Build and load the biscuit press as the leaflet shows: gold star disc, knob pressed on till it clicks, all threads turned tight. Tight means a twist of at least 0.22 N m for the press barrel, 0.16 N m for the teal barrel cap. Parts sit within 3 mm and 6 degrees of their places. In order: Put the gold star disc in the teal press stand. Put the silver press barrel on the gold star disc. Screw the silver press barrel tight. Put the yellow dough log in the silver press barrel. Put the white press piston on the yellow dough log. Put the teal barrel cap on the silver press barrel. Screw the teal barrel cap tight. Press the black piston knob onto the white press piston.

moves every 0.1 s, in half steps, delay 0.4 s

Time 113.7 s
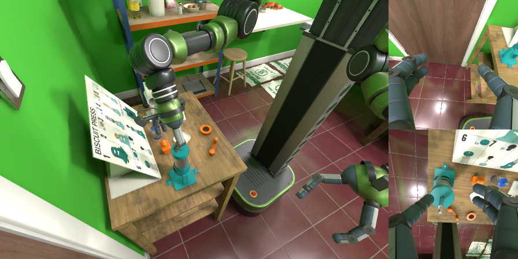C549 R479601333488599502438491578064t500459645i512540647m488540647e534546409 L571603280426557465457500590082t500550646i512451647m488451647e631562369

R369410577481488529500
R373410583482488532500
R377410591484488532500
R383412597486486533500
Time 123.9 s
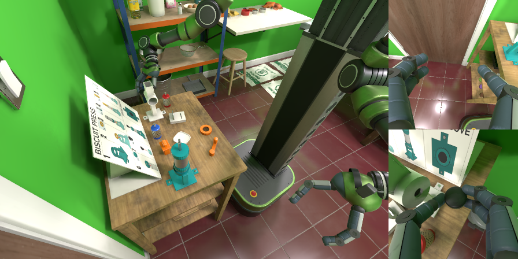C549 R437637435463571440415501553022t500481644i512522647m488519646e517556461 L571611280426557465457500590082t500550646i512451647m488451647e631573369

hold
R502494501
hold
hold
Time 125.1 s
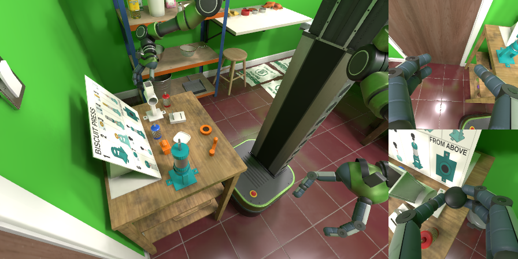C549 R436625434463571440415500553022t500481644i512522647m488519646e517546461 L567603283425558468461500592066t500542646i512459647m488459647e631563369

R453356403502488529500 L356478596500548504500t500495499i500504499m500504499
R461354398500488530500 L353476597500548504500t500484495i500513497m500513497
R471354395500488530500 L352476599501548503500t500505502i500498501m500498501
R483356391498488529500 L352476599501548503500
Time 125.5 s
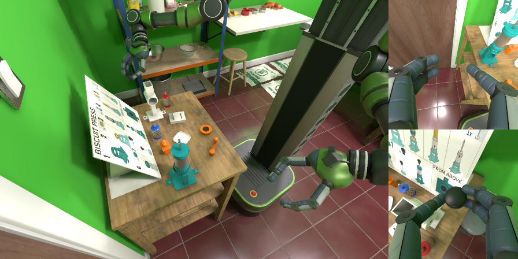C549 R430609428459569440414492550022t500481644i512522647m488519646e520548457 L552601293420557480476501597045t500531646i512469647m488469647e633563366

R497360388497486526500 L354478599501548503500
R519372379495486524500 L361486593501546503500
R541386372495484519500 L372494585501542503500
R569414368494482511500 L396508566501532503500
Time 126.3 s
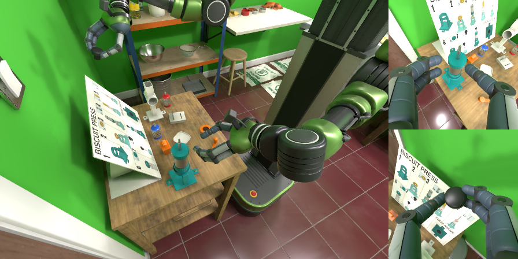C549 R424565391450555433413466537022t500481644i512522647m488519646e520549445 L504596325420555523528500596037t500528645i512473646m488473646e617562346

R644552411503482475500
R646566424504482472500
R649574434507482470500t500532483i500466483
R649578443509482471500
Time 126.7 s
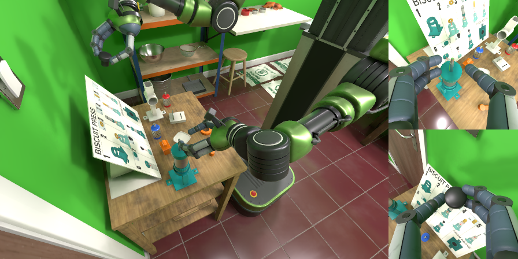C549 R438561374457555429410469530022t500481644i512522647m488519646e526552438 L497599329421554529535500594037t500528645i512473646m488473646e608560342

R650576447509484471500
R643572453510484474500
R630564455511486476500
R598552453509490482500
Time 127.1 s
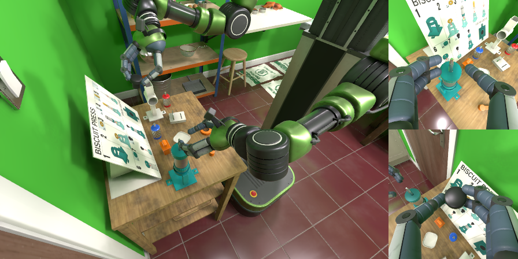C549 R464572359473563427404483520022t500481644i512522646m488519646e537556436 L496599329421554530535500594037t500528645i512473646m488473646e607560342

R565538452505494487500
R535524464503496493500
R517510478
hold
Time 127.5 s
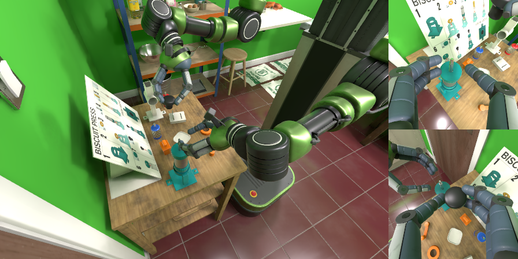C549 R485583351488569429401495512022t500481644i512522646m488519646e547560436 L496599329421554530535500594037t500528645i512473646m488473646e607560342

hold
hold
hold
hold
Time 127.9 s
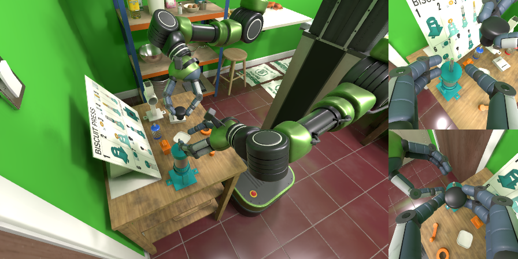C549 R491587346493571430400499510022t500481644i512522646m488519646e549560435 L496599329421554530535500594037t500528645i512473646m488473646e607560342

hold
R501500503
hold
R501500503
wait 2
L494516504t500496500i500504500m500504500
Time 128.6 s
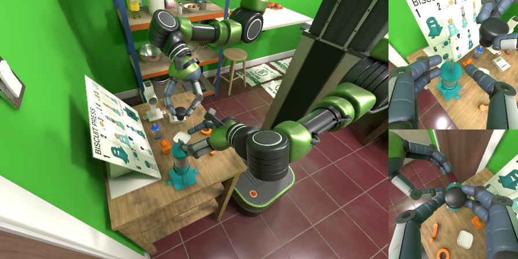C549 R491587345493571430400500509022t500481644i512522646m488519646e549560434 L496599329421554530535500594037t500528645i512473646m488473646e607560342

L485534505
L478548507t500496500i500504500m500504500
L478550509t500496500i500504500m500504500
L479544509t500496500i500504500m500504500
L484536509t500496500i500504500m500504500
L489524507t500496500i500504500m500504500
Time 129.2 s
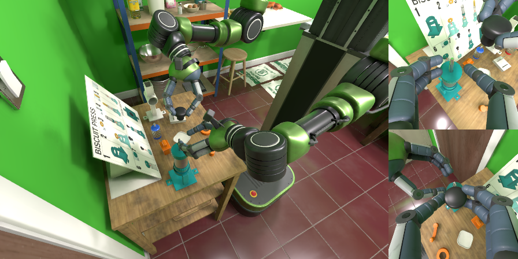C549 R491587346493571430400500509022t500481644i512522646m488519646e549560434 L495601330421554530535500594032t500525645i512476646m488476646e606560342

L494516504t500496500i500504500m500504500
Lt500496500i500504500m500504500
Lt500496500i500504500m500504500
Lt500496500i500504500m500504500
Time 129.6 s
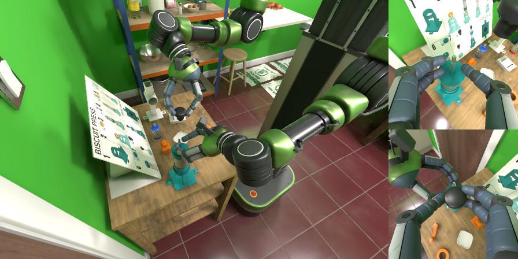C549 R491587345493571430400500509022t500481644i512522646m488519646e549560434 L492608331421554530535500594023t500521645i512480646m488480646e603559340

Lt500496500i500504500m500504500
Lt500496500i500504500m500505500
L503500503t500496500i500504500m500505500
Lt500501500i500505500m500505500
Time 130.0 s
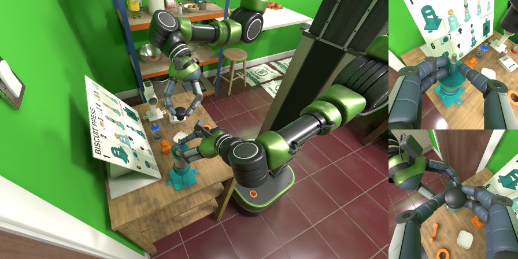C549 R491587346493571430400500509022t500481644i512522646m488519646e549560434 L491610331421554530535500594014t500516645i512485646m488485646e601558340

Lt500499500i500501500m500501500
Lt500486493i500510495m500511495
Lt500472484i500519490m500521489
Lt500466476i500527484m500529483
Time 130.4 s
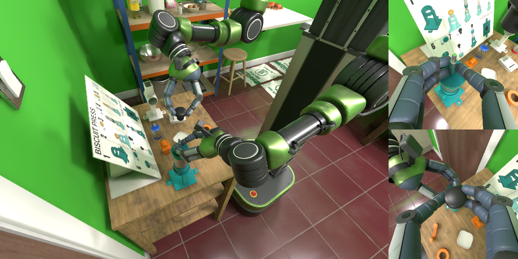C549 R491587346493571430400500509022t500481644i512522646m488519646e549560434 L491610331421554530535500594006t500512646i512489647m488488647e601558340

Rt500531484i500466482 L503498503501502498500t500468478
L501494503t500469479
L501484503t500470480
L501476503500500500500
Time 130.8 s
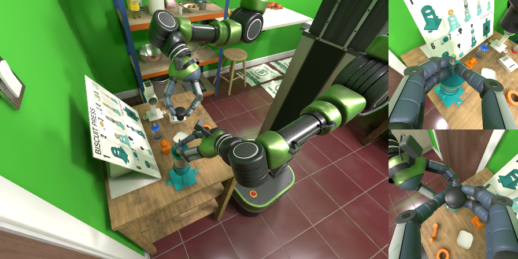C549 R491587346493571430400500509022t500481644i512522646m488519646e549560434 L491610331421554530535500594001t500509644i512491646m488490646e601558340

L501470503
L501470503
L499476497
L496486492
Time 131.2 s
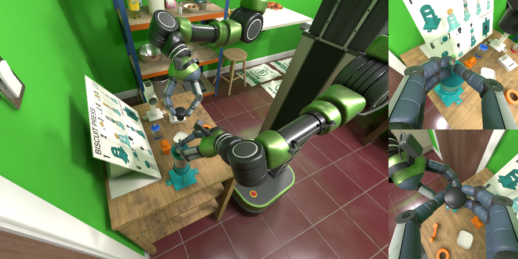C549 R491587345493571430400500509022t500480644i512521646m488518646e549560434 L491609331422555530536500593000t500508643i512491646m488490646e601558340

L495492485
L494496483
L494496483
L496496483m500526486
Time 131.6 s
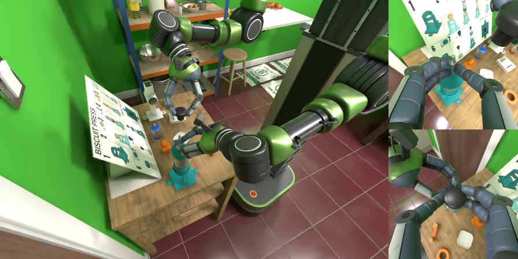C549 R491587346493571430400500509022t500480644i512521646m488518646e549560434 L491606331422555530536500593000t500508643i512491646m488490646e602558340

hold
hold
hold
hold
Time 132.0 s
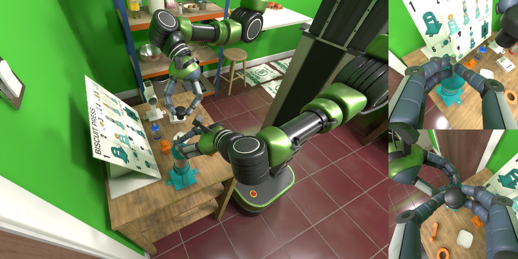C549 R491587346493571430400500509022t500480644i512521646m488518646e549560434 L490605330423555531536500593001t500510644i512492646m488492645e601558339

R501500496 Lm500523487
R503500493
hold
hold
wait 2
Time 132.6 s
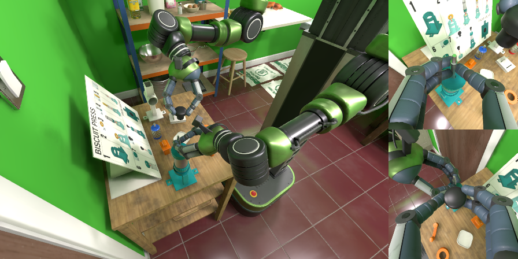C549 R491587346493571430400500509022t500480644i512521646m488518646e548560434 L490605330423555531537499593001t500511644i512493645m488493645e600557339

R500498477500500496500
R497498456501500492500
R496498437500500489500
R494500430
R495504434500500494500
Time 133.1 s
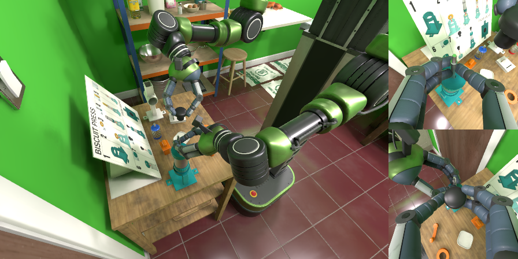C549 R491587345493571430400500509022t500480644i512521646m488518646e548560434 L490605330423555531537499593001t500511644i512493645m488493645e600557339

R497508445500502494500 L499496487
R499512463
R500516477
R502520488
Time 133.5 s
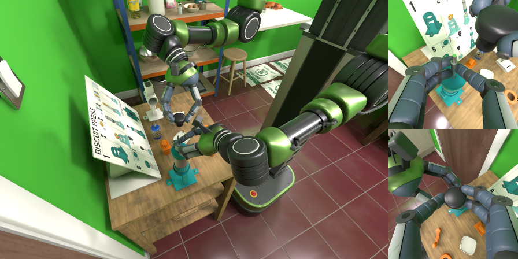C549 R490587338496571430401504509022t500480644i512521646m488518646e544558429 L490605330423555531537499593001t500511644i512493645m488493645e600557339

R502522494
R503522497
R503522499
R503518499
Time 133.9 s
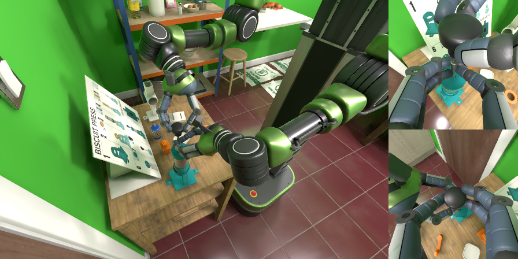C549 R490589331498571430401507510022t500480644i512521646m488518646e541556425 L490605330423555531537499593001t500511644i512493645m488493645e600558339

R503510499
hold
hold
hold
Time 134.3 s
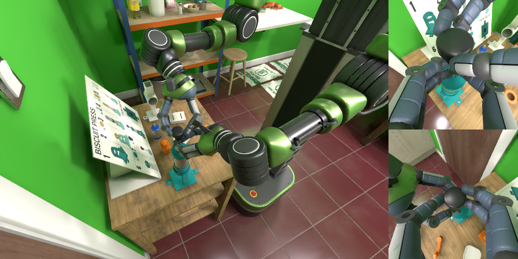C549 R490592331498571430401507510022t500480644i512521646m488518646e541555425 L490605330423555531537499593001t500511644i512493645m488493645e600558339

R503504499
R503510499
R503514499 L499494487
R503516499 L499492487
R503520499 L499490487
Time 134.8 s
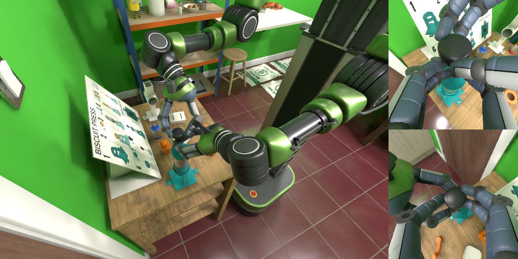C549 R490594331498571430401507510022t500480644i512521646m488518646e541556425 L490605330423555531537499593001t500511644i512493645m488493645e600558339

R503524499 L497488486
R503528499 Li500525484m500522488
R504532501t500536479i500471488 L497486486
R504532501
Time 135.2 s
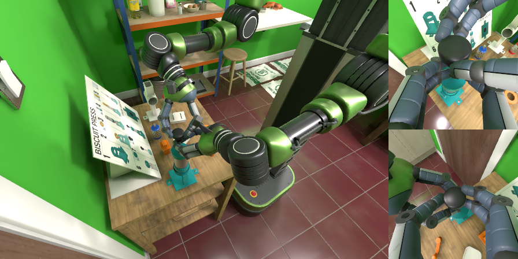C549 R490594331498570429401507510022t500480644i512521645m488518645e541556425 L490605330423556531536499593001t500511644i512493646m488493645e600557339

Lt500467478i500524485m500524486
R504530500
hold
hold
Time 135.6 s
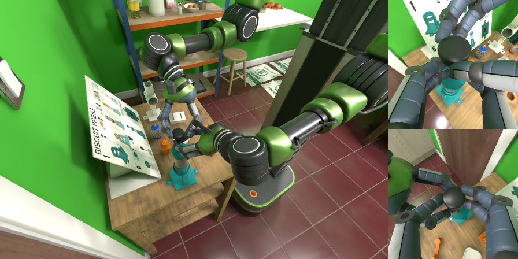C549 R490595331497570428401506510022t500479644i512520645m488517645e541555425 L490605330423556531536499593001t500511644i512493646m488493645e600557339

R504524500 L497488486
R504518500 L497490486
R503512499 L497492486
R503506499 L499494487
R503500497 L499496487
R503496497 L499498487
hold
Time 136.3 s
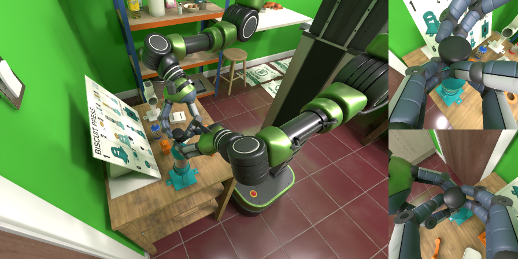C549 R490595331497570429401507510022t500480644i512521645m488517645e541556426 L490605330423556531536499593000t500511644i512493646m488493645e600557339

hold
hold
hold
hold
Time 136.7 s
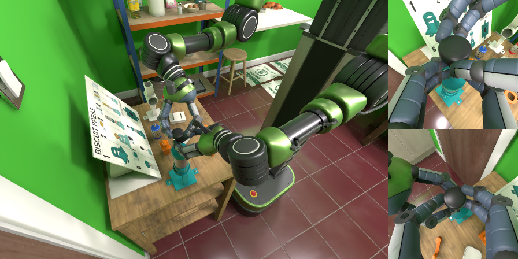C549 R490595331498571430401507510022t500480643i512521646m488518645e541556425 L490605330423555531537499593000t500511644i512493646m488494645e600558339

R504498501496500500500 L501498496
R504500506493500502500 L503500503
R506504507490500503500 L506506507
R505510508 L507510509
R504518506 L507518509
R502522505 L504522506
R501520503498500499500 L504520506
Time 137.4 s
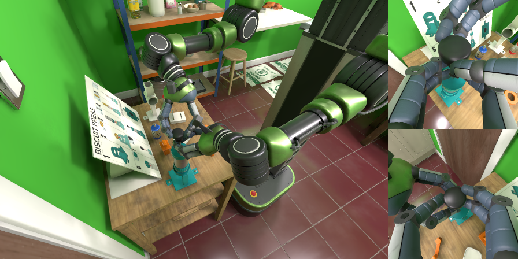C549 R490595331497569428401507510022t500480643i512521646m488518645e541556426 L490605330422555530536500593000t500510644i512493646m488493645e601558339

R501514503t500535481 L503516503
Lt500469479i500526484m500526485
hold
hold
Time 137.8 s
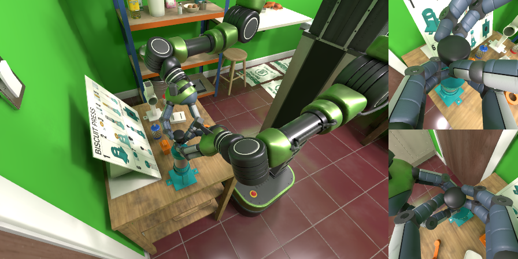C549 R490597331497568427401506510022t500480643i512521646m488518645e543557427 L491608331422555530536500593000t500509643i512492646m488492645e602558340

hold
hold
hold
R500498504
R502498507
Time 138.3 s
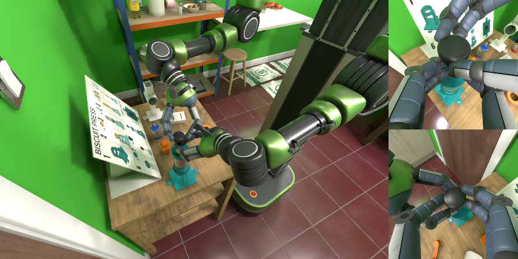C549 R490599332497567426401506510022t500480644i512521646m488518645e543557428 L491610331422555530536500593000t500509643i512492646m488492645e601558340

hold
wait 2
R500496504t500527487i500477491m500479491 L504500501t500476486i500521489m500520490
R500492506t500510497i500492498m500493498 L509500499t500491496i500507497m500507497
R501474515t500499500i500501500m500501500 L524498494t500501500i500499500m500499500
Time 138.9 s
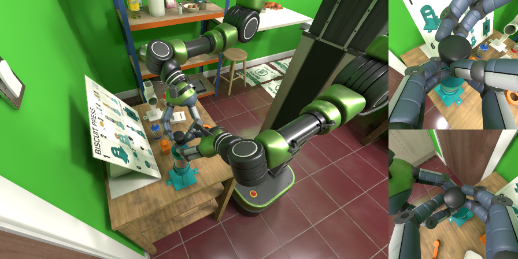C549 R490599332497567426401506510022t500480644i512521646m488518645e543557428 L491610331422555530536500593000t500509643i512492646m488492645e601558340

R502454529500502500500t500498500i500502500m500502500 L546498485t500502500i500498500m500498500
R503430555499510504500t500498500i500503500m500503500 L576488475t500502499i500498499m500497500
R509418584499520504500t500497500i500504500m500504500 L595474467t500504500i500497499m500495500
R513418609496530505500t500491500i500508500m500511500 L605454464t500512501i500488500m500488501
R513426620496532505500 L602442466t500511502i500488501m500489501
R510442610496530505500t500494501 L586440470t500509502m500491501
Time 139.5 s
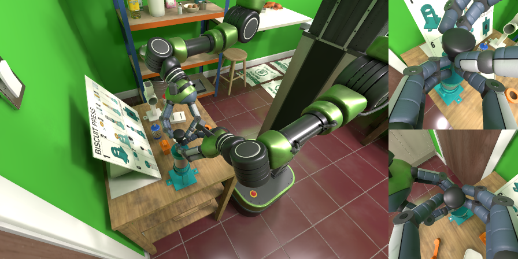C549 R490596334497567426401506510027t500477644i512523646m488520646e544557429 L493610330422555530536500593003t500510643i512489647m488491645e603559340

R507456590497524503500 L567446476
R504474557 L540464483
Lt500501500i500499500
R502494511
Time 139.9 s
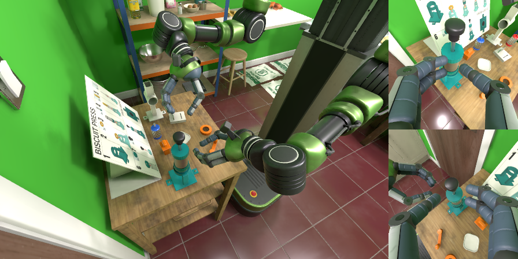C549 R491584348486566426403504523043t500469644i512530646m488529646e554562439 L508604325422555530536500593023t500520644i512481646m488481646e614562344

L504496501
hold
hold
hold
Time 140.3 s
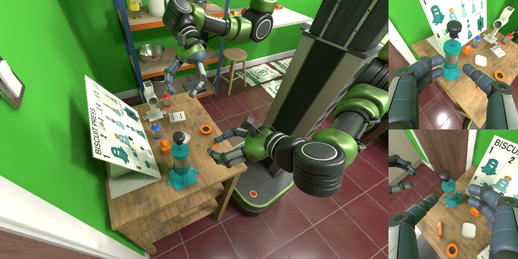C549 R491579359477565427406503533047t500467645i512532646m488532646e562563445 L516598322422555530536500593030t500524645i512477647m488477646e618562346

L502498501
hold
hold
hold
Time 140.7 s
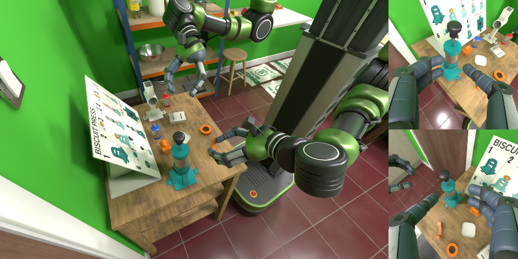C549 R491579360477565428406503533047t500467645i512532646m488532646e562563445 L517598322422555530536500593031t500525645i512476647m488477646e618563346

hold
hold
hold
hold
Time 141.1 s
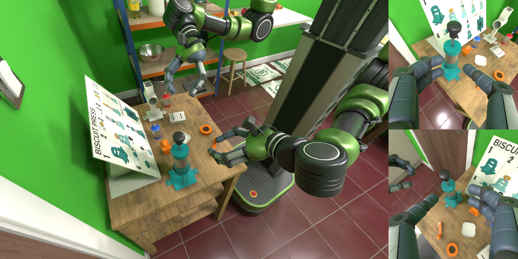C549 R491579360477565428406503533047t500467645i512532646m488532646e562563445 L517598322422555530536500593031t500525645i512476647m488477646e618563346

hold
hold
hold
hold
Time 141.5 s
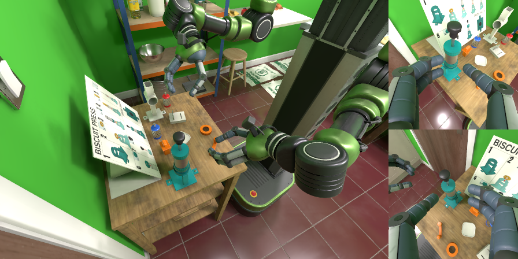C549 R491579360477565428406503533047t500467645i512532646m488532646e562563445 L517597322422555530536500593031t500525645i512476647m488477646e618563346

done
